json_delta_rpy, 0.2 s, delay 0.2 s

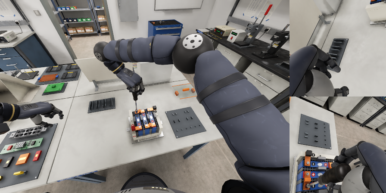R 507 27 304, 0 0 -100, -32 -95 0, 28, tips 15 24 124, 24 66 125, 6 68 126, -10 42 56, -22 42 51. L 390 401 243, 0 0 -100, -82 57 0, 19, tips 15 -23 125, 16 -70 125, 6 -43 74, -10 -40 66, -21 -39 59. Base. Camera 129 -4 675, 67 -4 -74, -5 -100 0

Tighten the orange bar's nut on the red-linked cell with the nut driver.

{"right": {"position": {"x": 0.9, "y": 0.8, "z": 0.1}, "rotation": {"roll": 0.0, "pitch": 0.1, "yaw": 23.6}, "grip": 0.46, "thumb": {"thumb_x": 0.0, "thumb_y": -3.4, "thumb_z": 0.0}, "index": {"index_x": -0.1, "index_y": 6.1, "index_z": 0.0}, "middle": {"middle_x": 0.0, "middle_y": 5.1, "middle_z": -0.1}, "ring": {"ring_x": 0.2, "ring_y": -0.8, "ring_z": 4.1}, "little": {"little_x": 0.1, "little_y": -1.5, "little_z": 3.0}}, "left": {"grip": 0.19}}
